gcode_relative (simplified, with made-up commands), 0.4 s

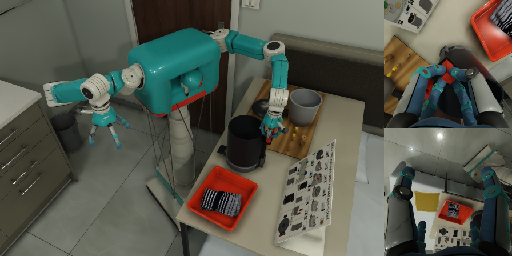R 321 -494 450, 0 0 -100, 0 100 0, 126, tips 0 -73 123, 72 0 123, 0 72 123, -72 0 123. L 557 121 253, -2 -1 -100, 49 -87 0, 6, tips 0 10 123, 14 0 123, 0 -9 123, -13 0 123. Base. Camera 1149 -697 1239, -59 40 -70, 59 81 -3

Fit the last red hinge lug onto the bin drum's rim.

T2 G91 G1 X-2.1 Y-0.4 Z-6.1 A0.0 B0.0 C0.0 S0.0
T2 M100 (index) 0.0 1.0 -0.8
T2 M100 (ring) 0.0 1.0 0.0
